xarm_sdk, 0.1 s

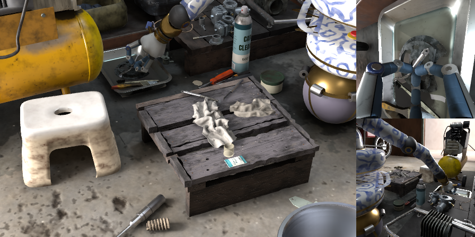R 762 116 26, 63 11 -77, -76 -13 -63, 4, tips 0 -15 132, 5 4 133, -7 5 131. Camera 96 1544 949, 27 -76 -59, -94 -33 0
arm.set_servo_cartesian([761.5, 115.9, 26.3, -140.6, 0.3, -80.3])
arm.set_gripper_position(25)
arm.move_thumb(0.0, -14.5, 132.5)
arm.move_index(5.3, 4.4, 132.7)
arm.move_middle(-7.4, 5.1, 130.9)

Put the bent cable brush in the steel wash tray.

arm.set_servo_cartesian([761.5, 116.9, 26.1, -140.2, 0.2, -80.2])
arm.set_gripper_position(11)
arm.move_thumb(0.0, -14.0, 132.0)
arm.move_index(5.3, 3.9, 132.1)
arm.move_middle(-7.4, 4.6, 130.4)
